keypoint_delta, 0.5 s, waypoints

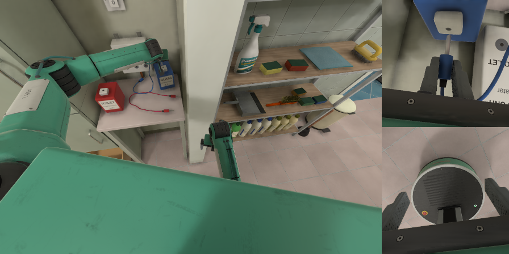R 121 695 280, 0 100 0, 98 0 -18, 110. L -180 473 765, -5 66 75, -100 1 -8, 18. Base. Camera 1575, 0 85 52, 100 0 0

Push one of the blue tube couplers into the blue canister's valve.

R500500500500500500500500500 L503516516515500501479501498 B500500500
